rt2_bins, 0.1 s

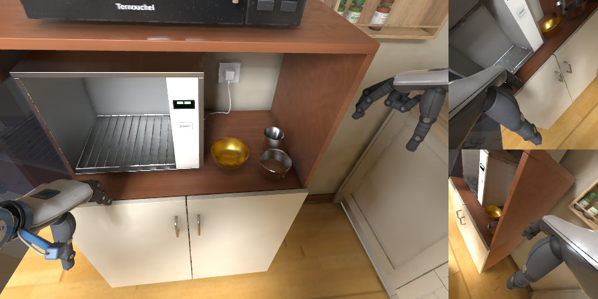R 602 -356 1060, -4 12 -99, 86 51 3, 126, tips 21 -7 177, 34 140 178, 9 140 178, -14 57 94, -30 55 85. L 486 406 864, 2 -1 -100, -96 28 -2, 136, tips 21 15 175, 30 -149 177, 6 -149 178, -18 -150 173, -40 -147 146. Camera 166 146 1445, 70 -13 -71, -12 -99 6

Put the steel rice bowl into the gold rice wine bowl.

0 112 131 121 128 127 141 19 128 128 128 128 128 128 128 128 128 128 128 128 128 128 128 115 134 119 129 129 124 0 128 128 128 128 128 128 128 128 128 128 128 128 128 128 128
